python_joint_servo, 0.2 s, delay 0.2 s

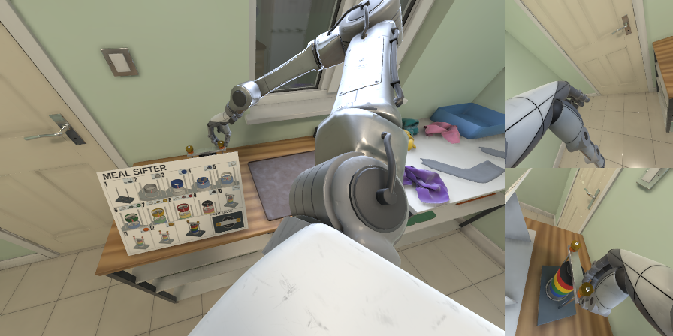R joints 118 95 -145 104 -65 19 171, 561 -427 203, 0 1 -100, 96 29 0, 21, tips 15 31 134, 26 68 135, 7 67 135, -11 47 60. L joints 14 81 20 132 80 -94 42, 490 449 371, 0 0 -100, -100 0 0, 104, tips 9 10 133, 25 -112 135, 6 -113 135, -11 -113 131. Torso joints 705. Base. Head -51 45. Camera 105 -64 626, 44 -55 -71, -78 -62 0
right.servo_j([2.066, 1.653, -2.538, 1.809, -1.132, 0.335, 2.991])
right.gripper.move(0.021)
right.move_thumb(0.015, 0.031, 0.134)
right.move_index(0.026, 0.068, 0.135)
right.move_middle(0.007, 0.067, 0.135)
right.move_ring(-0.011, 0.047, 0.060)
left.servo_j([0.248, 1.415, 0.348, 2.308, 1.393, -1.642, 0.738])
left.gripper.move(0.104)
left.move_thumb(0.009, 0.010, 0.133)
left.move_index(0.025, -0.112, 0.135)
left.move_middle(0.006, -0.113, 0.135)
left.move_ring(-0.011, -0.113, 0.131)
torso.move(0.705)
base.move(0.000, 0.000, 0.000)
head.move(-0.898, 0.787)

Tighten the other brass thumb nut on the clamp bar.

right.servo_j([2.073, 1.649, -2.546, 1.810, -1.140, 0.334, 3.004])
right.gripper.move(0.023)
right.move_thumb(0.015, 0.030, 0.134)
right.move_index(0.026, 0.070, 0.135)
right.move_middle(0.007, 0.069, 0.136)
left.servo_j([0.247, 1.415, 0.349, 2.308, 1.394, -1.642, 0.737])
head.move(-0.895, 0.786)
